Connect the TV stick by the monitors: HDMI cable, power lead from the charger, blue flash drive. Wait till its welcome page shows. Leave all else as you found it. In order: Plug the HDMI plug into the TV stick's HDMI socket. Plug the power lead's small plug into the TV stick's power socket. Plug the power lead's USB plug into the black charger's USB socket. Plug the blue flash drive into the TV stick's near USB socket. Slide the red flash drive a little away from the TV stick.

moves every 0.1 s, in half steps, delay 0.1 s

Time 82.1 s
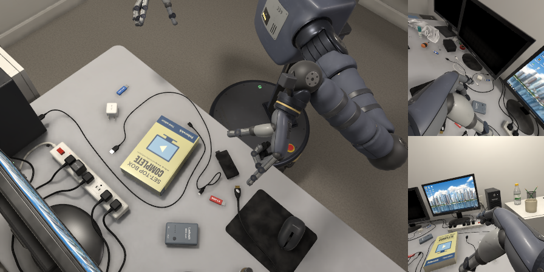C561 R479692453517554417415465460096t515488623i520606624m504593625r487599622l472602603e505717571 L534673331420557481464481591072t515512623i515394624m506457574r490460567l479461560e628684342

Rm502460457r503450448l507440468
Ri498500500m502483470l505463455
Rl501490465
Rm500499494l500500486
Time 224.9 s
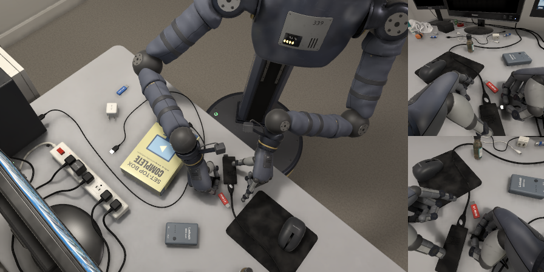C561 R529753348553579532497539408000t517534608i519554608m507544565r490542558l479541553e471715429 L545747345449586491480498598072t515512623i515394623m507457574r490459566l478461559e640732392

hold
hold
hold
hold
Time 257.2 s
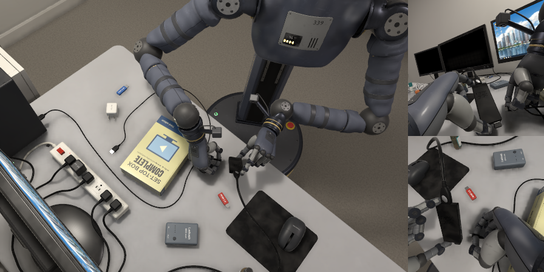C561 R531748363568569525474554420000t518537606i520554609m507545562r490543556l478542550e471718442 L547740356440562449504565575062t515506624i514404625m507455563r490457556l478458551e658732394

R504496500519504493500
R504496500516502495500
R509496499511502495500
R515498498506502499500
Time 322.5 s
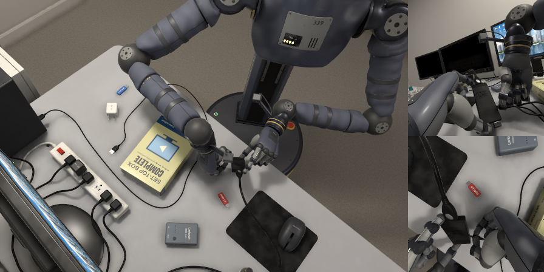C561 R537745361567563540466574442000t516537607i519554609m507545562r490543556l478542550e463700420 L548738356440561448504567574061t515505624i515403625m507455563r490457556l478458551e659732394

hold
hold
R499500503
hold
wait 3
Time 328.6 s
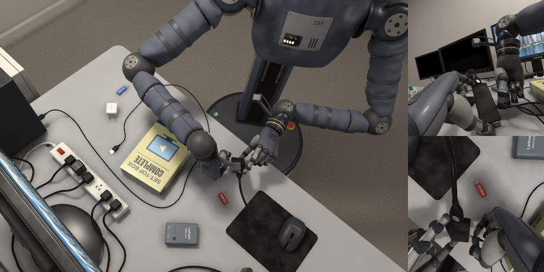C561 R536744360556560557475578443000t517536607i519553609m507544566r490542558l478540553e467700413 L548738356440561448504567574061t515505624i515403625m507455563r490457556l478458551e659732394

hold
hold
R503500501
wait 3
R501500502
hold
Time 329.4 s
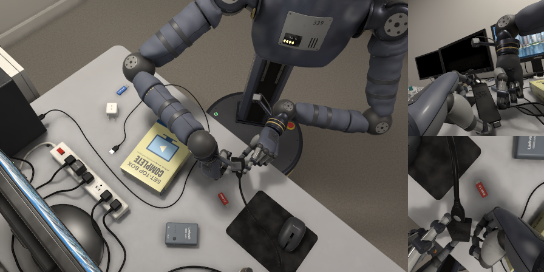C561 R537744360556560557475578442000t517536607i519553609m507544566r490542558l478540553e467700413 L548738356440561448504567574061t515505624i515403625m507455563r490457556l478458551e659732394

hold
hold
R500500500500498496500
R500500500499494494500
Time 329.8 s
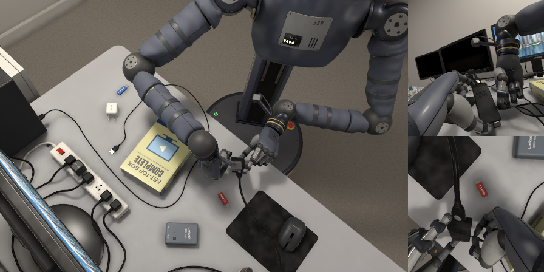C561 R537744360557559557477578442000t517536607i519553609m507544566r490542558l478540553e467700413 L548738356440561448504567574061t514505624i515403625m507455563r490457556l478458551e659732394

R500502500496490493500
R502500499496488493500
R502500499496488493500
R501500497495488496500
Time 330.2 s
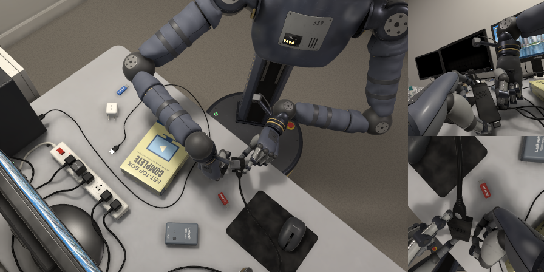C561 R537745360555558560486577438000t517536607i519553609m507544566r490542558l478540553e467700413 L548738356440561448504567574061t514505624i515403625m507455563r490457556l478458551e659732394

R502500499496492498500
hold
hold
hold
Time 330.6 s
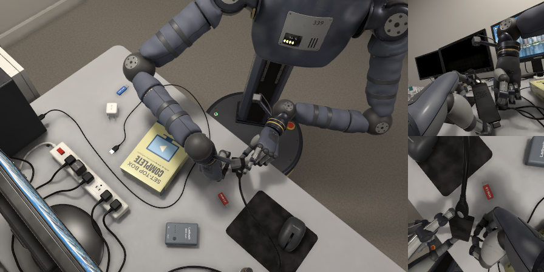C561 R537745360553558561489577437000t517536607i519553609m507544566r490542558l478540553e467700413 L548738356440561448504567574061t514505624i515403625m507455563r490457556l478458551e659732394

R500500500500496504500
R502498499500490507500
R503496498495490508500 Lt503467501
R503498498488492507500
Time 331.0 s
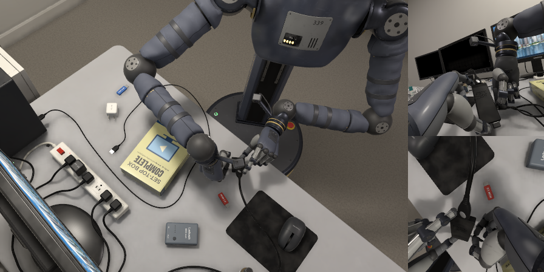C561 R537745360548561563489575435000t517536607i519553609m507544566r490542558l478540553e468700411 L548738356440561448504567574061t514505624i515403625m507455563r490457556l478458551e659732394

R503496501485494507500
R501496502489498505500
R500500500500500500500
R500502500512498497500
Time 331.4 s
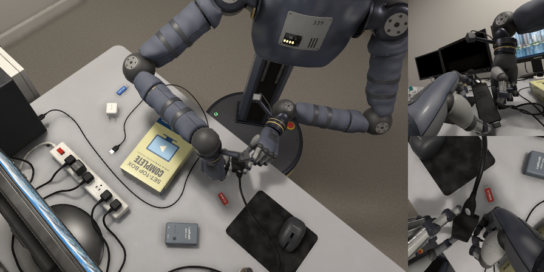C561 R537745360544567560488571430000t517536607i519553609m507544566r490542558l478540553e468699412 L548738356440560448504567574061t515505624i514403625m507455563r490457556l478458551e659732394

R501502497518498498500
R501502497518498498500
R502502499518498498500
R500502500515498498500
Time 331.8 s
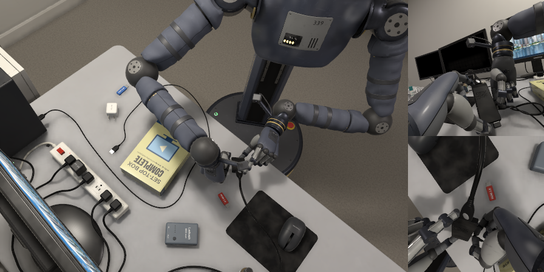C561 R537745360544558568490579439000t517536607i519553609m507544566r490542558l478540553e470700409 L548738356440561448504567574061t515505624i514403625m507455563r490457556l478458551e659732394

R500500500504498500500
R501498502494500501500
R501496502488500503500
R501498502488500503500
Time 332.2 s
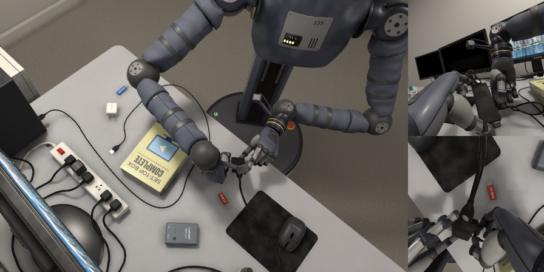C561 R537744360543559568491578439000t517536607i519553609m507544566r490542558l478540553e470700408 L548738356440561448504567574061t515505624i514403625m507455563r490457556l478458551e659732394

R500498500491500501500
hold
R502500499
hold
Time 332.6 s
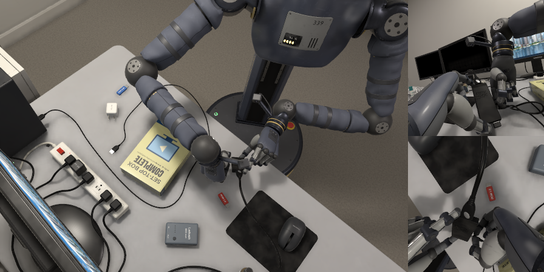C561 R537744360543561566490576436000t517536607i519553609m507544566r490542558l478540553e469700409 L548738356440561448504567574061t515505624i514403625m507455563r490457556l478458551e659732394

hold
R501498502497500502500t501506497 Lt501466500
R503498501495498503500t501507497i501494496m500500499r500500499l501501499
R502500499502494503500i501493496m500501498
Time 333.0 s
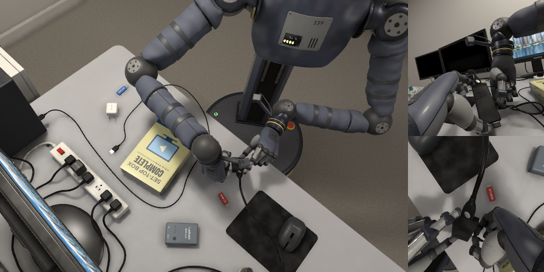C561 R537744360542563565490575434000t517536607i519553609m507544566r490542558l478541553e469699409 L548738356440561448504567574061t514505624i514403625m507455563r490457556l478458551e659732394

R503500498509494504500t501505498i501495497
R503500498502496503500t501506497i501494497
R503498501492496503500i501495497m500500501
R501498502495496503500t502505497r500500501l500500501
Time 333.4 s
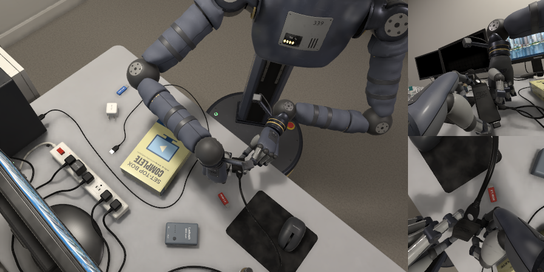C561 R537745359539563567490576435000t517536607i519553609m507545564r490542557l479541552e471699407 L548738356440561448504567574061t514505624i514403625m507455563r490457556l478458551e659732394

R501500502501498502500
R502500499503500501500
R502500499503500501500
hold
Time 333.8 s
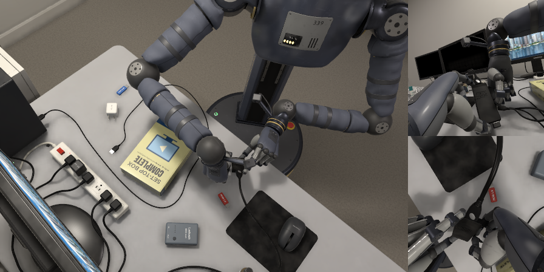C561 R538744360537563568490576435000t518536607i519553609m507545565r490542558l478541553e471699406 L548738356440561448504567574061t514505624i515403625m507455563r490457556l478458551e659732394

hold
R498500501
R496502500
R492502503
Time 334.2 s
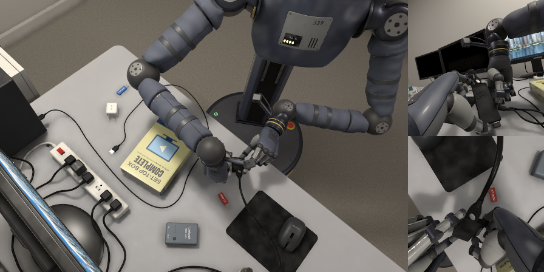C561 R537745360537563568490576435000t518536607i519553609m507545565r490542558l478541553e471699406 L548738356440561448504567574061t514505624i515403625m507455563r490457556l478458551e659732394

R489504505
R479508511495500503500
R469510515490498506500
R474508511484496512500
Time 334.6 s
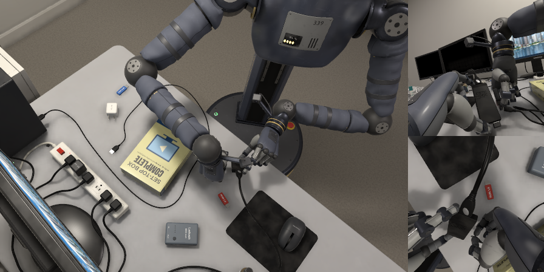C561 R534746361536566567489574433000t518536607i519553609m507545565r490542558l478541553e469699408 L548738356440561448504567574061t514505624i515403625m507455563r490457556l478458551e659732394

R487502506479496516500
R492500503477496517500
R492500503476496518500
R492500503475496516500
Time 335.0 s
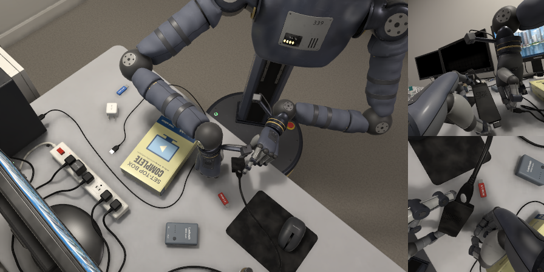C561 R530747362525579556484561422000t518536607i519553609m507545565r490542558l478541553e465697413 L548738356440560448504567574061t514505624i515403625m507455563r490457556l478458551e659732394

R492500503476496515500
R493502504477496517500
R493502504477496517500t499506497m499499501l500499500
R493502504477496517500
